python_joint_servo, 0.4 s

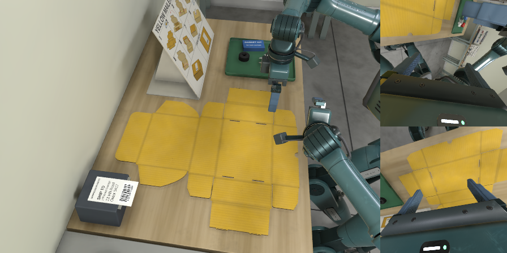R joints 106 10 -84 88 -75 99 -100, 416 22 196, 0 0 -100, 0 100 0, 110. L joints 78 77 -68 132 -44 56 44, 311 120 194, -7 -85 -53, 1 -53 85, 110. Torso joints 289. Base. Camera 504 871 909, 12 -69 -72, -99 -17 0
right.servo_j([1.844, 0.183, -1.460, 1.544, -1.304, 1.735, -1.742])
right.gripper.move(0.110)
left.servo_j([1.362, 1.340, -1.189, 2.298, -0.775, 0.981, 0.763])
left.gripper.move(0.110)
torso.move(0.289)
base.move(0.000, 0.000, 0.000)

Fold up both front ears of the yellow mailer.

left.servo_j([1.462, 1.267, -1.234, 2.245, -1.062, 1.349, 0.936])
